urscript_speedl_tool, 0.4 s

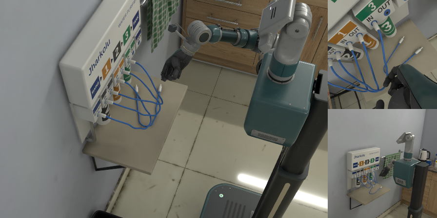R 20 1186 1029, -29 42 -86, -46 72 52, 17, tips 17 25 106, 17 70 108, 7 44 75, -10 40 66, -21 39 59. Camera 1436, 1 80 60, 100 -1 0

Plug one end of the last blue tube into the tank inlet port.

speedl(in_tool([-0.130, 0.160, -0.054, -0.13, -0.91, -1.03]), a=5)
rq_move(210)
set_thumb([0.000, 0.000, 0.000])
set_index([0.000, 0.000, 0.000])
set_middle([0.000, 0.000, 0.000])
set_ring([0.000, 0.000, 0.000])
set_little([0.000, 0.000, 0.000])
